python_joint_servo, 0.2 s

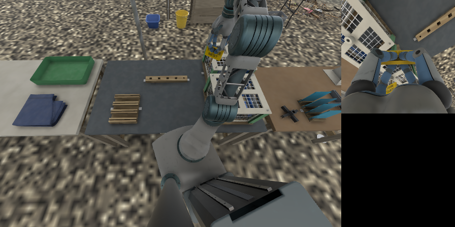R joints 58 -31 12 79 -2 89 -12, 486 -307 1115, 0 0 -100, 98 -22 0, 14, tips 0 -16 156, 16 0 156, 0 18 156, -18 0 156. Torso joints 582. Base. Camera -2 142 1533, 41 -15 -90, -34 -94 0
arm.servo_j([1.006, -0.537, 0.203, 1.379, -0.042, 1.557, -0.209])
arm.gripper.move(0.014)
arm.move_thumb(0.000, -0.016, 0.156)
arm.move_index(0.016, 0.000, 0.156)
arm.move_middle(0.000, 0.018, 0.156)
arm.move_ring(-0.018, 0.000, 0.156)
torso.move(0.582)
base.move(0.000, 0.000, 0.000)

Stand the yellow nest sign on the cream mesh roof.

arm.servo_j([1.061, -0.507, 0.139, 1.372, 0.006, 1.630, -0.153])
arm.gripper.move(0.000)
arm.move_thumb(0.000, 0.009, 0.140)
arm.move_index(-0.019, 0.000, 0.129)
arm.move_middle(0.000, -0.019, 0.129)
arm.move_ring(0.019, 0.000, 0.129)
torso.move(0.583)
